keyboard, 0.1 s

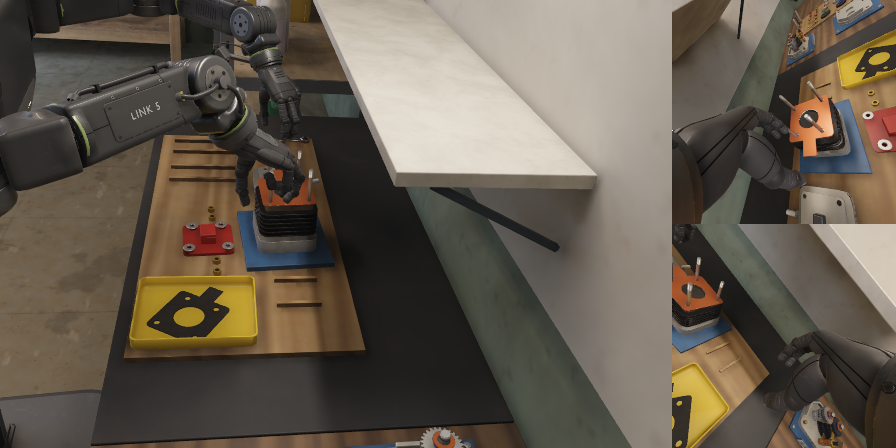R -55 467 788, 0 100 0, 91 0 41, 47, tips 13 10 104, 20 68 106, 6 69 105, -8 34 55, -18 33 50. L -69 534 1169, 0 100 0, -68 0 73, 58, tips 12 -6 104, 20 -75 106, 5 -78 105, -8 -34 55, -18 -32 50. Base. Camera 751, 5 54 84, 100 -10 0

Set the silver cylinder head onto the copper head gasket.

L> d2 f4 w9 q6 x13 thumb 0 -2 0 index 0 -2 0 middle 0 -2 0
